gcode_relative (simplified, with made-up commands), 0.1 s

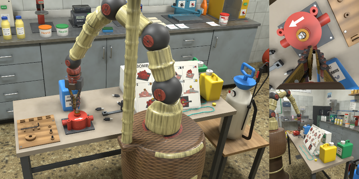R 483 323 86, 0 0 -100, 44 90 0, 7. Base. Camera -930 528 1012, 81 -32 -50, -33 -94 6

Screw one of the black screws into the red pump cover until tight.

G91 G1 X-1.2 Y-0.8 Z0.0 A0.1 B0.1 C-12.2 S0.0
